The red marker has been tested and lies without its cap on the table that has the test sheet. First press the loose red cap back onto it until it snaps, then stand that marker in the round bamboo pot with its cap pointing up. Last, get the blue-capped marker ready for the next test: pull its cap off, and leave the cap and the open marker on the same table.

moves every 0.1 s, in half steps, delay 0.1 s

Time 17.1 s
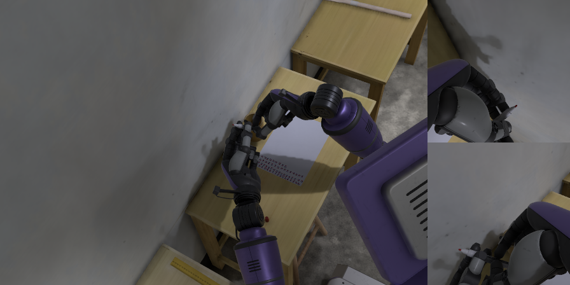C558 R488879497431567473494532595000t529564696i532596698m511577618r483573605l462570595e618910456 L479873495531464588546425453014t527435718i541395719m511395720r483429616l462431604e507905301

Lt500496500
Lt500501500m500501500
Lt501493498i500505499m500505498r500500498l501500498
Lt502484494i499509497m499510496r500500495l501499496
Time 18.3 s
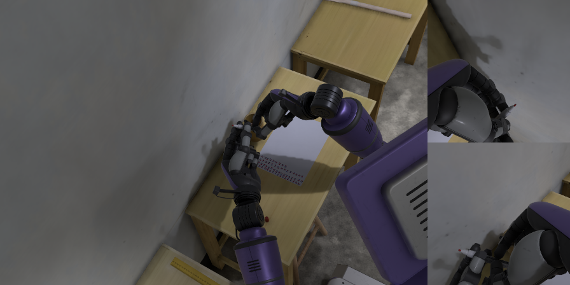C558 R488879497431567473494532595000t529564696i532596698m511577619r483573605l462570595e618910456 L479873495531464588546425453008t526431717i541397718m511397719r483429603l462428593e507905301

Rt501500500i500499500l500500501 Lr500498497l500499497
Rt500498500i500502500l500500501
Rt500497500i500503500l500500499 Lr499498498
Rt500496500i500505500l501500499 Lr499497498
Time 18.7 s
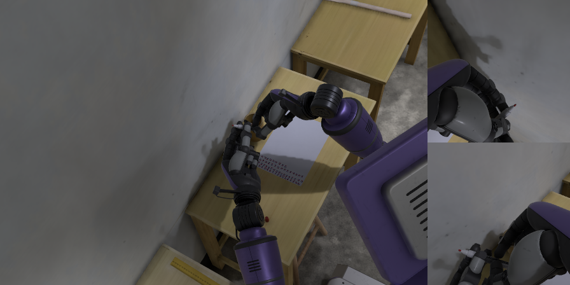C558 R488879497431567473494532595000t529562696i532597698m511577619r483573605l462570596e618910456 L479873495531464588546425453008t526431717i541397718m511397719r483427599l462427589e507905301

Rt500489500i498512500m500500504r500499503l501500503
Rt500493500i498511500l500500504
Rm500500504r499501505l500500504
Rm500500504r500500504l500500503
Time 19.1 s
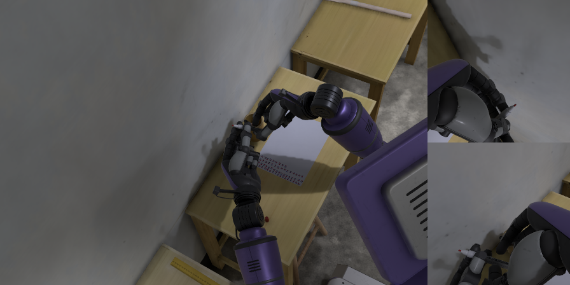C558 R488879497431567473494532595014t529553696i530610698m511577622r483572608l462570599e618910456 L479873495531464588546425453008t526431717i541397718m511397719r482425598l461427589e507905301

Rm500500504r500500504l501500503
Rm500500504r500499503
Rm500500504r500499502l501499502
Rr500499502
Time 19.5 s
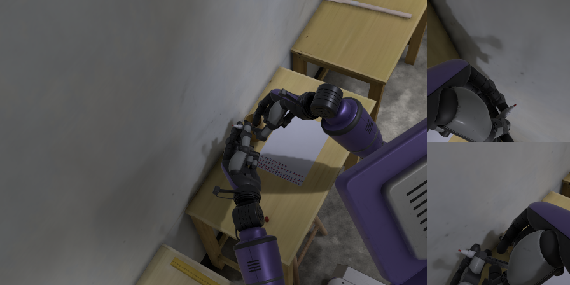C558 R488879497431567473494532595014t529553696i530611698m511576627r483572613l462570602e618910456 L479873495531464588546425453008t526431717i541397718m511397719r482425598l461427589e507905301

Rr500499502l501499501
Rl501499501
hold
R516484505
R544456516
R565434524
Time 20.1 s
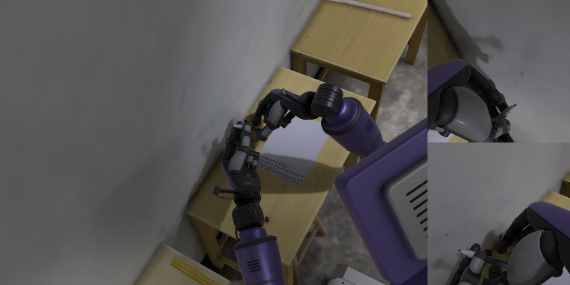C558 R488878497431567473494532595014t529553696i530611698m511576629r483571616l463568604e619909457 L479873495531464588546425453008t526431717i541397718m511397719r482425598l461427589e507905301

R572430528
R552446523 Lt501479493
R524472510
hold
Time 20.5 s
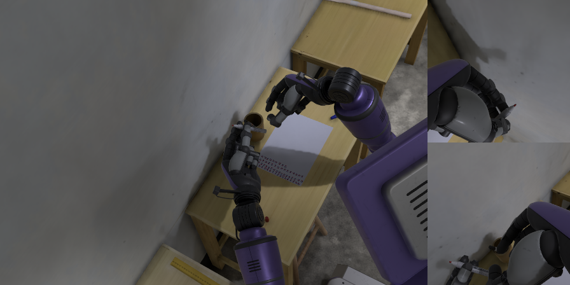C558 R502865503430567474494531595014t529553696i530611698m511576629r483571616l463568604e619906464 L479873495531464588546425453007t526431717i541397718m511397719r482425598l461427589e507905301

hold
hold
Rt501499501i499502503m500500502
R503498499t500488512i498518515m499497517
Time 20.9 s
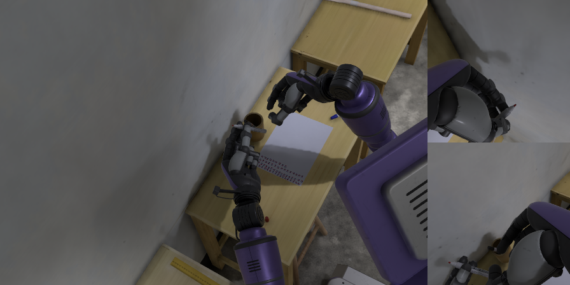C558 R503864503431567473494532595014t529553696i530611698m511576629r483571616l463568604e618906465 L479873495531464588546425453007t526430717i541397718m511397719r482425598l461427589e507905301

Rt499463522i501541522m497518555
Rt498445518i509553515m497567579
Rt498446505i513547502m498600562
Rt499468498i509525497m503580526
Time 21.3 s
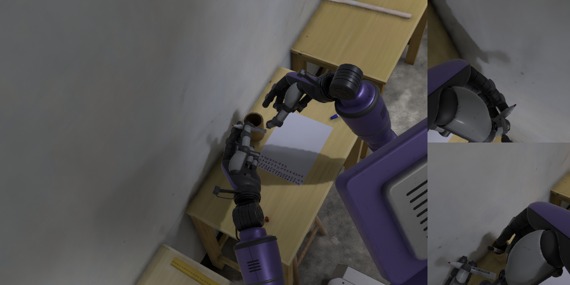C558 R503864503431567473494532595087t528515719i532656721m508600693r483571616l463568604e618906465 L479873495531464588546425453007t526430717i541397718m511397719r482425598l461427589e507905301

Ri504509498m503539503
Rt500496499i501502499m502512499
Lr500499499
hold
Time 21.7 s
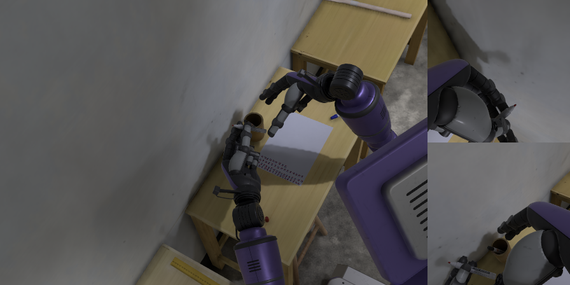C558 R503864503431567473494532595168t527483717i541682718m510680719r483571616l463568604e618906465 L479873495531464588546425453007t526430717i541397718m511397719r482425598l461427589e507905301

R509488496503494499500t500508501i501496499m501491500 L500498488500502504500
R521472492509486496500t500511501i501494499m501487500e514478546 L493498470502506513500
R521468482516480493500t500513501i500492499m500487500e537462580 L483498452503508518500
R501480468518472490500t500512500i500491499m500487500e551448595 L475496442505510522500
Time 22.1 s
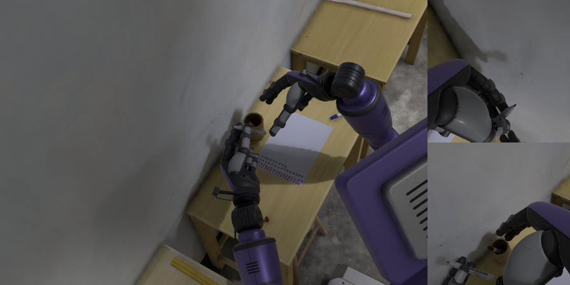C558 R505862503433569472490529595156t527490718i541671720m511674719r483571616l463568604e620904468 L479873492534465587549427452007t526430717i541397718m511397719r482424597l461427589e504905298

R480500457519468488500t500512500i500489500m500487500e554442595 L475496435505512526500
R468514449519464488500t499511500i500488500m500488500e543442583 L471494430505514529500
R461520441520464491500t500511500i500488500m500488500e514460553 L472496424504516531500
R460522435520464491500t500511500i500489500m500488500 L471494421504516531500
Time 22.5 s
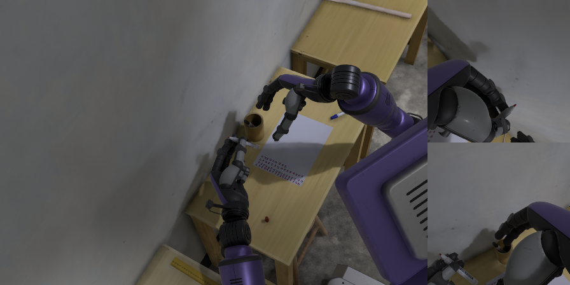C558 R503862496444578471475517595129t527504718i541660719m511659719r483571616l463568604e631892488 L474873481543469585557436448007t526430717i541397718m511397719r482424597l461427589e486900283

R463520435519466493500t500510500i500488500m500488500 L478494422504518531500
R470516439516470493500t500510500i500488500m500488500 L486492432505518526500e365378437
R476516445515472495500t500510500i500488500m500488500 L488492440503516525500e399400451
R477516443515472495500t500510500i500488500m500488500 L492494445501514524500e434432462
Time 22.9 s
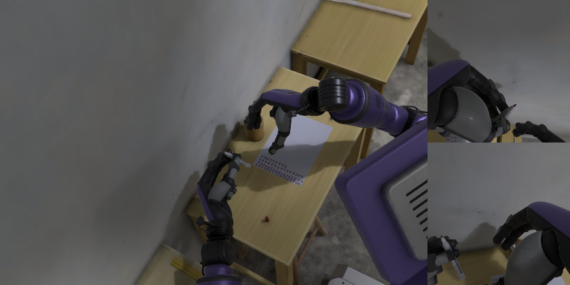C558 R496867483459586471452506588099t526518718i541643719m511643719r483571616l463568604e627887493 L468873465556477579564451441007t526430717i541397718m511397719r482424597l461427589e464886265

R480518438515474495500t500509500i500488500m500488500 L489494446500514526500e474472470
R481518432515474495500t500510500i500488500m500488500 L489492446500514526500e512514477
R484520419519468493500t500510500i500488500m500488500 L490492440501516529500e532534480
R484526408522464490500t500510500i500488500m500488500 L491496435503518530500e529532480
